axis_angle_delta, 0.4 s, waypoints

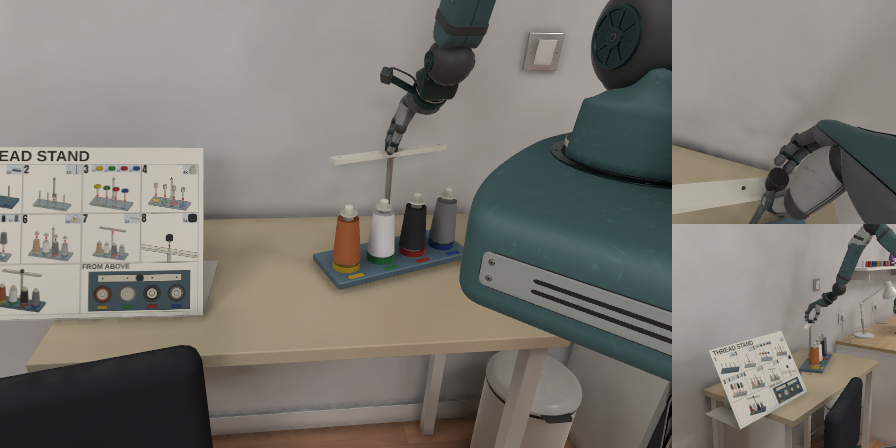R 503 -324 1032, 34 10 -94, 47 -88 7, 33, tips 15 23 125, 24 71 125, 6 71 125. Base. Camera 22 497 1309, 54 -72 -44, -79 -61 3

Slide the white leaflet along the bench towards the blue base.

position: 0.0 0.0 3.3; gripper: 3.4; thumb: 0.0 -0.1 -0.1; index: 0.0 0.1 0.0; middle: 0.0 0.0 0.0
base: 0.0 0.0 -0.1
